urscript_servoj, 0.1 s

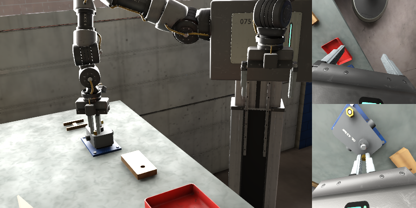R joints -23 121 -41 122 -20 -2 107, 242 -583 84, 0 0 -100, -14 99 0, 12. L joints 136 -2 -115 116 -45 31 -150, 387 -2 300, 0 0 -100, 0 100 0, 110. Torso joints 770. Base. Camera 1336 -78 619, -91 -23 -35, -22 97 -4
servoj([-0.3977, 2.1079, -0.7115, 2.1335, -0.3576, -0.0383, 1.8676]) # right
rq_move(226) # right
servoj([2.3810, -0.0419, -2.0124, 2.0187, -0.7908, 0.5390, -2.6178]) # left
rq_move(0) # left
set_torso([0.770])
set_base([0.000, 0.000, 0.0000])

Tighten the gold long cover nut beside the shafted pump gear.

servoj([-0.3604, 2.0814, -0.7012, 2.1325, -0.4119, -0.0395, 2.3701]) # right
rq_move(254) # right
servoj([2.3813, -0.0414, -2.0120, 2.0202, -0.7908, 0.5381, -2.6169]) # left
set_base([0.000, 0.000, -0.0002])
